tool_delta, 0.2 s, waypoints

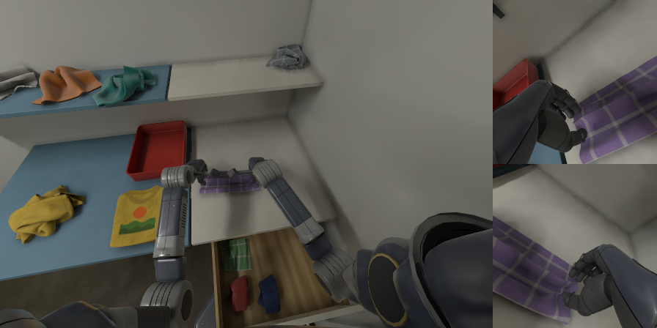R 25 642 431, -6 100 6, -6 -6 100, 26, tips 15 26 125, 21 67 125, 4 67 125, -12 68 122, -27 70 109. L -174 642 423, 8 99 7, 7 7 -100, 26, tips 15 -26 125, 21 -67 125, 4 -67 125, -13 -68 121, -27 -70 109. Base. Head -10 52. Camera 1441, 0 79 61, 100 0 0

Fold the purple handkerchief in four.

R499498507502500500499t500500500i500500500m500500500r500500500l500500500 L499499506498499500501t500500500i500500500m500500500r500501500l500501500
